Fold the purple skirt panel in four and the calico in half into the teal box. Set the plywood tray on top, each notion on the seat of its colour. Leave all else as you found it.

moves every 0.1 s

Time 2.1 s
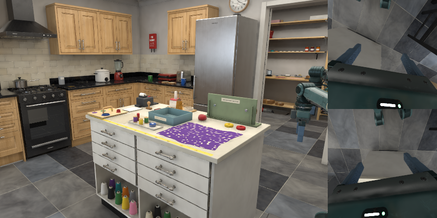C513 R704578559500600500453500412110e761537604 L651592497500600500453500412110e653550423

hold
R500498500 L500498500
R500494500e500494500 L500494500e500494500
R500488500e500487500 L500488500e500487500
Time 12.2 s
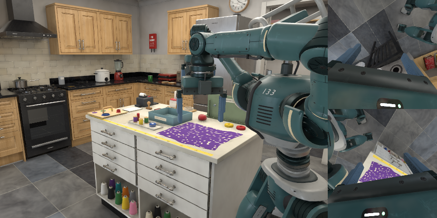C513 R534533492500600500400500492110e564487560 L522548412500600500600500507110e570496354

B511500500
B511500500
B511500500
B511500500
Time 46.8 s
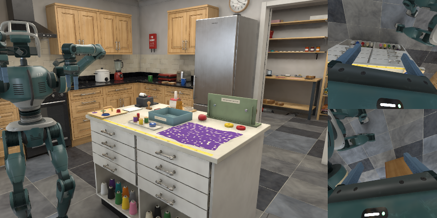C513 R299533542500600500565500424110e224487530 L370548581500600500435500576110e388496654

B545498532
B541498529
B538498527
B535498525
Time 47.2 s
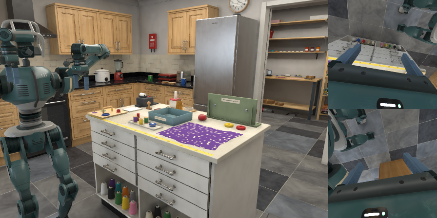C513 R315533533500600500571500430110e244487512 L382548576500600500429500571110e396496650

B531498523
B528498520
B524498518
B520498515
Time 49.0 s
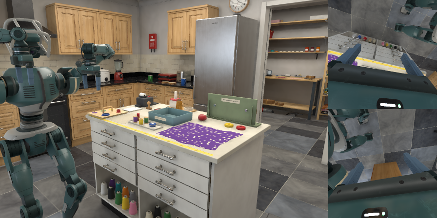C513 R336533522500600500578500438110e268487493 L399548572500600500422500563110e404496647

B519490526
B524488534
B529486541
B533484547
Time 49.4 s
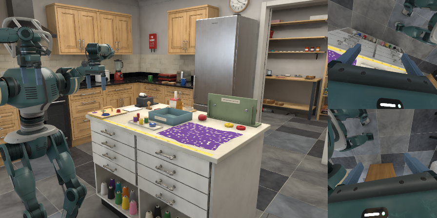C513 R348533516500600500584500445110e283487481 L405548572500600500416500555110e404496647

B537481553
B542479559
B546478564
B550477569
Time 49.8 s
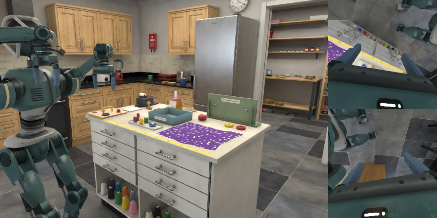C513 R370533508500600500592500460110e312487463 L417548573500600500408500540110e403496647

B553476574
B555475578
B557474580
B560473583
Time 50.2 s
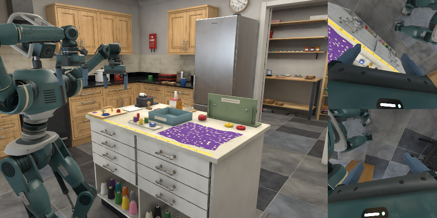C513 R401533505500600500598500481110e354487448 L432548579500600500402500519110e402496647

B561472585
B562472587
B563472587
B563472587
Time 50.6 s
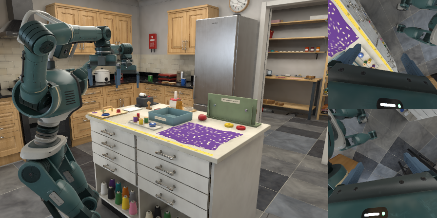C513 R435533508500600500600500506110e404487442 L447548588500600500400500494110e401496647

B562472586
B561473585
B560473583
B558474581
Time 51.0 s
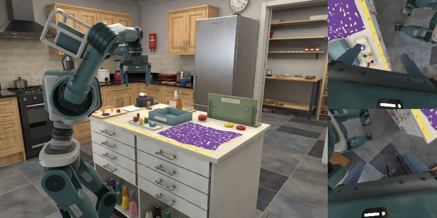C513 R468533521500600500595500531110e454487448 L460548601500600500405500469110e400496647

B555475578
B553476574
B550477569
B546478564
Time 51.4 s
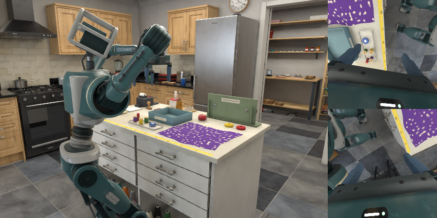C513 R493533538500600500586500551110e495487464 L467548615500600500414500449110e399496646

B542480559
B538481554
B533483548
B529486541
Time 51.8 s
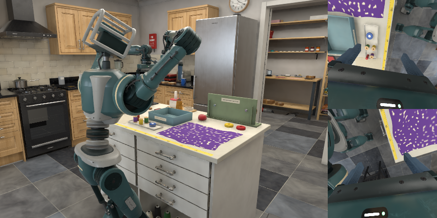C513 R508533554500600500577500564110e523487481 L471548626500600500423500436110e399496646

B524488534
B519490527
B513493520
B508496512
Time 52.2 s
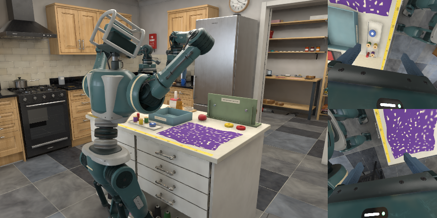C513 R515533563500600500571500570110e536487492 L472548631500600500428500430110e399496645

B504498505
hold
hold
hold
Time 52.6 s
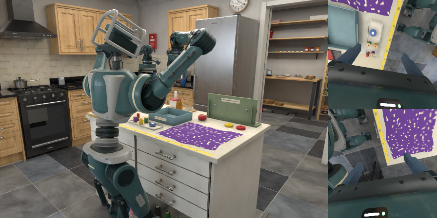C513 R516533564500600500570500571110e537487493 L472548632500600500429500429110e399496646

hold
hold
R510511502500500500460 L507509501500500500460
R521523504500500500460 L514518502500500500460
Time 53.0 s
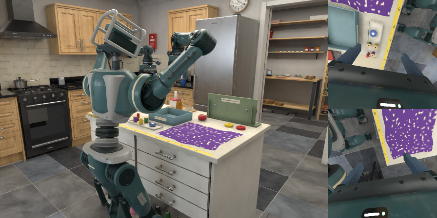C513 R517535565500600500570500571109e538488493 L473549632500600500429500429110e400496646

R534536506500499500460 L522528504500499500460
R542543507500499500462e518521501 L527535505500499500462
R545547507499499500500e518522502 L528538505500499500500
R545547507e517522504 L529538505
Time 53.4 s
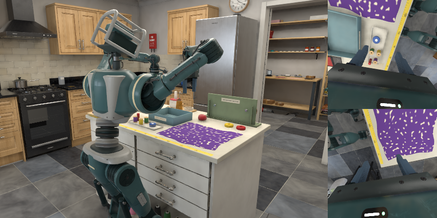C513 R535554568499600499569501572069e545497494 L485565634500600500430500428069e410500648

R544547507e516522505 L529538506500499500500
R544548507500499499500e516524507 L529538505
R545548508e518531508 L528538505
R545547508500499500500 L528538505500499499500
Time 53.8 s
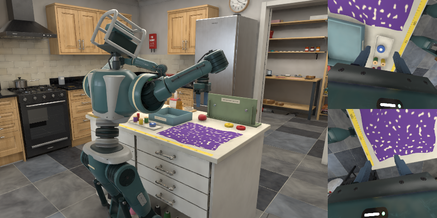C513 R554574571499600499569501573062e552507497 L497581636499600500431499428063e424506649

R545547508500499500500 L529537505
R544547508e512529513 L529537505500499500500
R544547508500499499500e511531515 L529538505500499500500
R544547508e509530518 L529538505
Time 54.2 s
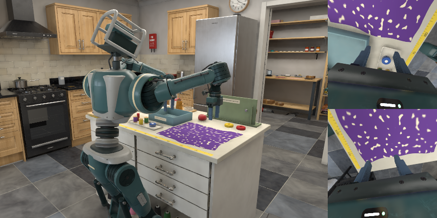C513 R573593574499600499568502573062e558520503 L509597638499600499432499426063e438516648

R544547508500498500500 L529537505500499499500
R542544508 L528536505
R534535507501499499500 L523529504
R524524506 L516520503
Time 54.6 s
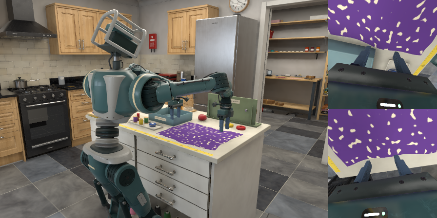C513 R588611577499600499567502574062e560532512 L520611640499600499433499426063e449528644

R512512504 L507509502
L502503501
L500500500
hold
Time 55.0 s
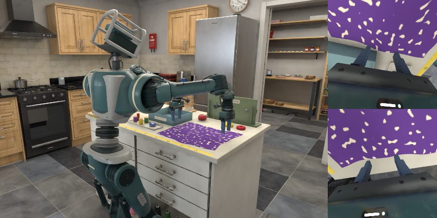C513 R590612578499600499567501574062e560534514 L521612640499600499433499426063e451530643

hold
hold
R499507501 L499508500
R498514503 L498516500e504506499
R498522503 L497525501
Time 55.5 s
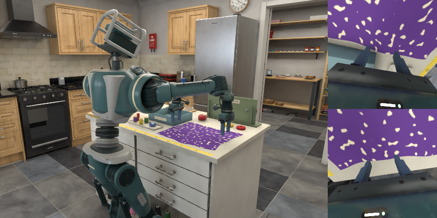C513 R590616578499600499567501574062e560535515 L520617640499600499433499426063e451531643

R498525503 L497528501
R498524502 L497526500
R498519502 L499521500
R499515501 L500516500
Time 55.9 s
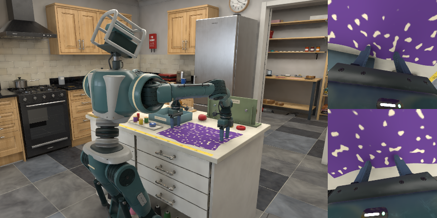C513 R589625579499600499567501574062e560540518 L519627641499600499433499426063e453537643

R499512500 L500512500
R500508500 L499508500
hold
L499508499
hold
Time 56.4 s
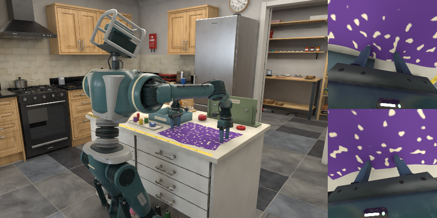C513 R589626579500600500567500574062e560541518 L519627641500600500433500426062e453538643

R500508499499500501490 L499508499499500501490
R500508499499500501490 L499507500499500501490
R499507499499500501490 L499507500499500501490
R499507499499500501490 L499506499500500501490
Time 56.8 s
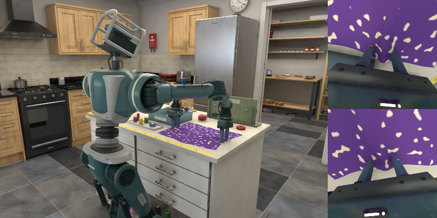C513 R589626580500600500567500574046e560542519 L520627641500600500433500426046e453538643

R499507499499500501490 L499506499500500501490
R500506499499500500490 L499506499499500501490
R499506498499500500490 L499506500499500501490
R500506498499500501490 L499505500499500501490
